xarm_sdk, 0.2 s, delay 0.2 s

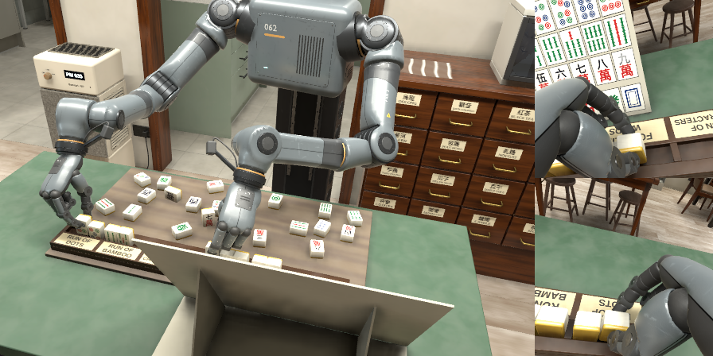R 720 -255 65, 1 34 -94, 98 -17 -5, 7, tips 16 30 123, 25 61 125, 6 45 63, -14 42 57. L 680 49 69, 11 -33 -94, -91 -41 4, 6, tips 16 -31 123, 25 -63 124, 6 -45 64, -13 -42 57. Base. Camera 1302 377 675, -79 -29 -53, -37 93 5
right.set_servo_cartesian([720.1, -254.9, 65.4, -176.8, -19.9, 78.9])
right.set_gripper_position(59)
right.move_thumb(16.4, 30.2, 123.2)
right.move_index(24.8, 61.5, 124.7)
right.move_middle(5.6, 45.1, 63.2)
right.move_ring(-13.5, 42.4, 56.8)
left.set_servo_cartesian([679.7, 48.7, 69.2, 177.7, -20.1, -65.1])
left.set_gripper_position(53)
left.move_thumb(16.2, -31.1, 122.8)
left.move_index(24.9, -62.6, 124.2)
left.move_middle(5.6, -44.6, 63.6)
left.move_ring(-13.5, -42.2, 57.0)
base.move(0.0, 0.0, 0.0)

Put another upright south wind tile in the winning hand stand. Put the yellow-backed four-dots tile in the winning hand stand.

right.set_servo_cartesian([720.2, -253.2, 54.0, -176.8, -19.9, 78.8])
right.set_gripper_position(0)
right.move_thumb(19.5, 42.3, 120.1)
right.move_index(23.8, 49.4, 120.7)
right.move_middle(5.6, 45.1, 63.1)
right.move_ring(-13.4, 42.5, 56.7)
left.set_servo_cartesian([679.1, 50.0, 57.3, 177.7, -20.0, -65.1])
left.set_gripper_position(0)
left.move_thumb(18.1, -41.5, 119.9)
left.move_index(23.9, -52.8, 121.0)
left.move_middle(5.6, -44.1, 64.2)
left.move_ring(-13.2, -41.4, 57.5)
